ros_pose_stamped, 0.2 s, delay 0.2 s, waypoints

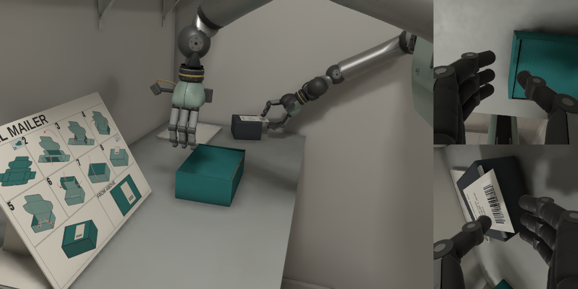R 524 -575 931, 75 -2 -66, -66 2 -75, 34, tips 0 -27 145, 23 24 146, 0 26 147, -23 24 147. L 645 78 1027, 3 1 -100, 6 -100 -1, 26, tips 0 23 145, 23 -21 147, 0 -21 146, -23 -21 146. Base. Camera 357 907 1325, 23 -91 -33, -96 -27 7
right_pose: {position: {x: 0.5237, y: -0.5752, z: 0.9315}, orientation: {x: -0.635, y: 0.655, z: -0.294, w: 0.285}}
right_gripper: {position: 0.0344}
right_thumb: {thumb_x: 0.0000, thumb_y: -0.0266, thumb_z: 0.1445}
right_index: {index_x: 0.0230, index_y: 0.0243, index_z: 0.1464}
right_middle: {middle_x: 0.0000, middle_y: 0.0256, middle_z: 0.1466}
right_ring: {ring_x: -0.0230, ring_y: 0.0241, ring_z: 0.1465}
left_pose: {position: {x: 0.6448, y: 0.0782, z: 1.0273}, orientation: {x: -0.999, y: -0.029, z: -0.014, w: 0.006}}
left_gripper: {position: 0.0261}
left_thumb: {thumb_x: 0.0000, thumb_y: 0.0230, thumb_z: 0.1452}
left_index: {index_x: 0.0230, index_y: -0.0210, index_z: 0.1471}
left_middle: {middle_x: 0.0000, middle_y: -0.0208, middle_z: 0.1464}
left_ring: {ring_x: -0.0230, ring_y: -0.0214, ring_z: 0.1463}
base: {forward: 0.0000, left: 0.0000, turn_left: 0.000}

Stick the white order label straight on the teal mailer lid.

right_pose: {position: {x: 0.5319, y: -0.5750, z: 0.9315}, orientation: {x: -0.635, y: 0.655, z: -0.294, w: 0.285}}
right_gripper: {position: 0.0250}
right_thumb: {thumb_x: 0.0000, thumb_y: -0.0228, thumb_z: 0.1445}
right_index: {index_x: 0.0230, index_y: 0.0210, index_z: 0.1464}
right_middle: {middle_x: 0.0000, middle_y: 0.0211, middle_z: 0.1466}
right_ring: {ring_x: -0.0230, ring_y: 0.0213, ring_z: 0.1465}
left_pose: {position: {x: 0.6448, y: 0.0775, z: 1.0272}, orientation: {x: -0.999, y: -0.031, z: -0.012, w: 0.004}}
left_gripper: {position: 0.0258}
left_thumb: {thumb_x: 0.0000, thumb_y: 0.0229, thumb_z: 0.1453}
left_index: {index_x: 0.0230, index_y: -0.0208, index_z: 0.1471}
left_middle: {middle_x: 0.0000, middle_y: -0.0212, middle_z: 0.1465}
left_ring: {ring_x: -0.0230, ring_y: -0.0217, ring_z: 0.1464}
base: {forward: 0.0000, left: 0.0001, turn_left: 0.000}
